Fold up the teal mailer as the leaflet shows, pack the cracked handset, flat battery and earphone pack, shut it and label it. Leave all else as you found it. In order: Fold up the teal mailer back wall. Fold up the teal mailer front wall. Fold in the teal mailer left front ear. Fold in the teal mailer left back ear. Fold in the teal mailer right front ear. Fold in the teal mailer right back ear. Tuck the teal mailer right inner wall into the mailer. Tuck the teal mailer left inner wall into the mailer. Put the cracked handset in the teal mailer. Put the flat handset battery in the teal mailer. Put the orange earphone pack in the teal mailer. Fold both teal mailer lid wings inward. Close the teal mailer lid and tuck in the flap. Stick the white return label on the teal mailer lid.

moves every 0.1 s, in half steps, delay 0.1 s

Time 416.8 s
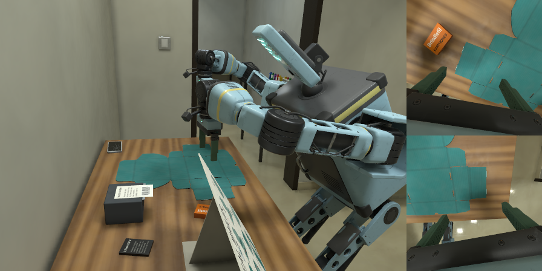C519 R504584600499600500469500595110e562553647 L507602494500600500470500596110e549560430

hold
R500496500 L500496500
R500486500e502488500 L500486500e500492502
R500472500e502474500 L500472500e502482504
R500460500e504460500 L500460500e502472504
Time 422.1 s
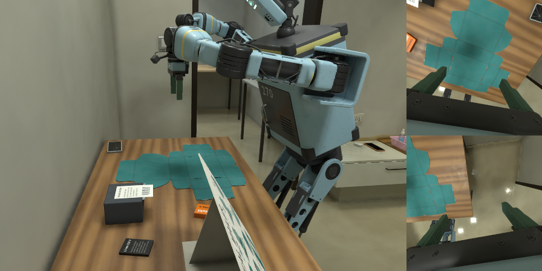C519 R479545649499600497475503597110e543504692 L476563544500600500475500597110e524522484

R503506477484510498500e504504503
R504506473480514499500e507508505
R504506467475518497500e507512507
R503504461471522496500e505514507
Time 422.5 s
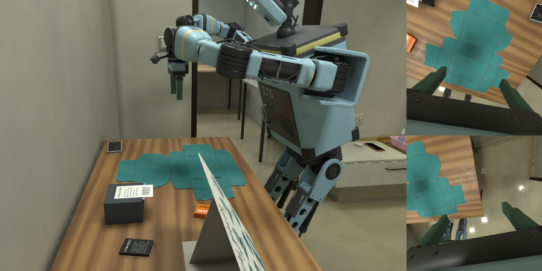C519 R480546644500599485484515598110e544504693 L476563544500600500475500597110e524522484

R502502455467526492500e507516509
R503500449462528491500e508522511
R501494443458532487500e510520511
R500486439453534484500e510522511
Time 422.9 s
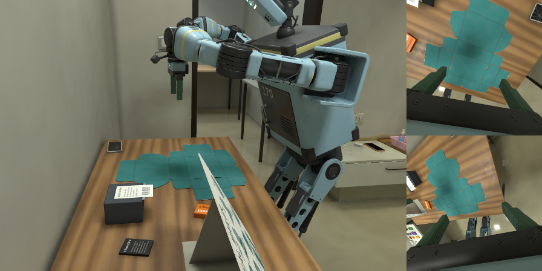C519 R480546633500590456508544589110e546509695 L476563544500600500475500597110e524522484

R498480438451538480500e508528511
R494470438448540475500e508528511
R490462441443542469500e503532510
R486454443441542464500e503534510
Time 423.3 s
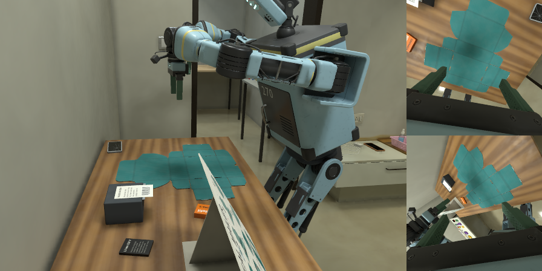C519 R479540619496566425542569559110e548515697 L476563544500600500475500597110e524522484

R481448446440544456500
R474442453437544448500
R465438462434542442500
R458440473433540436500
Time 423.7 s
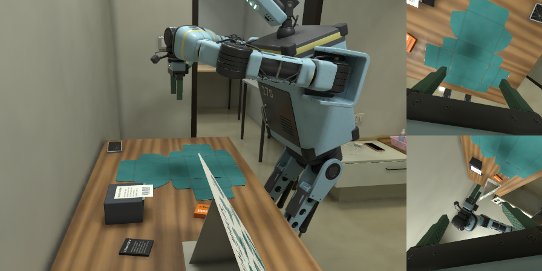C519 R475529610488533406575564513110e548520699 L476563544500600500475500597110e524522484

R451444482432536428500e492540503
R444452491431532420500e488546502
R437464498430530415500e484540498
R432478503431526408500
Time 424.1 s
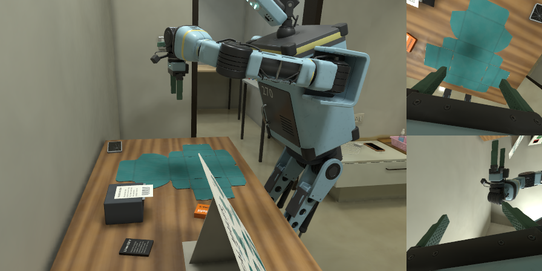C519 R462517607466491406594498466110e545531699 L476563544500600500475500597110e524522484

R432496503431522404500
R432516501432520400500e475532491
R433538495434516396500e470528488
R440554488435514394500
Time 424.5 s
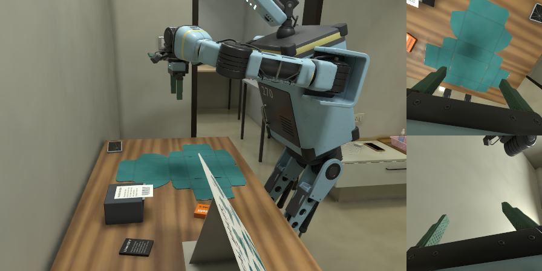C519 R447520608441481421556421477110e540538697 L476563544500600500475500597110e524522484

R449576481439512387500
R460592475442512385500
R472596471449514388500e465512480
R486600472455518393500e467504482
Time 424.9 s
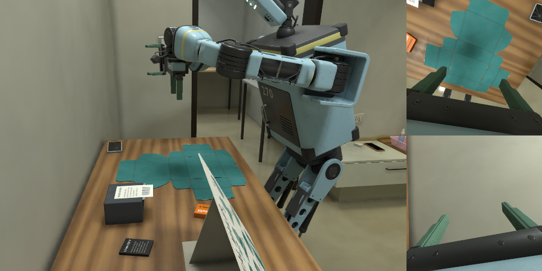C519 R438539602428506431475405517110e533542693 L476563544500600500475500597110e524522484

R497590478462522398500e469498482
R506586485469524405500e472498484
R511570492474528413500e476492487
R514566500479532418500e476492485
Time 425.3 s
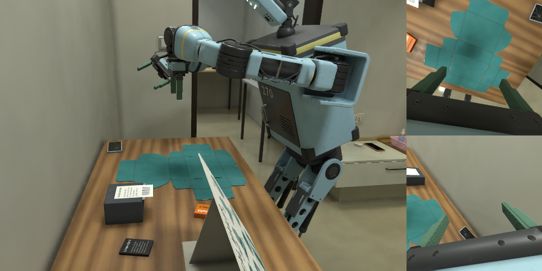C519 R438556599432537437430444544110e528542690 L476563544500600500475500597110e524522484

R515550508484536425500e480486489
R516546514487538431500e480486487
R517538520490542439500e482486488
R519530524495544444500e485484490
